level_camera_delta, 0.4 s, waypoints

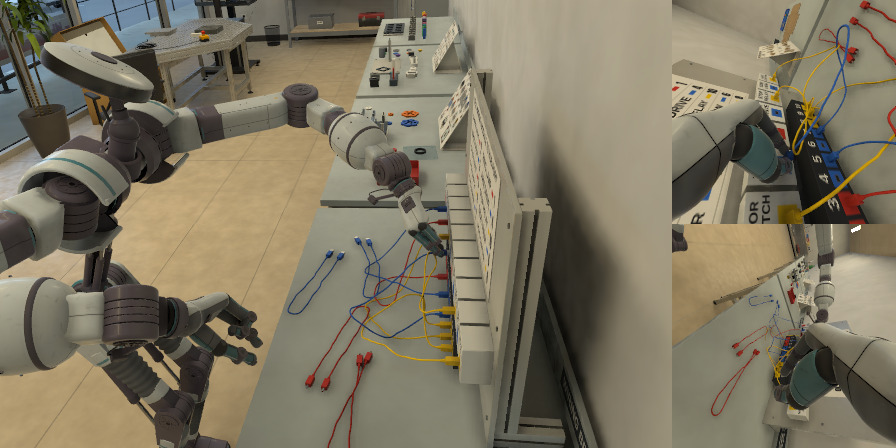R -203 687 740, 64 76 -5, 14 -6 99, 8, tips 21 38 153, 23 79 155, 8 54 93. L 222 792 1198, 60 79 -14, 6 12 99, 0, tips 21 -43 153, 24 -72 155, 9 -56 78. Base. Camera 1830, -3 50 86, 100 6 0

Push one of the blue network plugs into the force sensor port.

R500500500500500500501t500500500i500500500m500500500 L507501500500500500499t502478493i504523491m500500500 B500500500
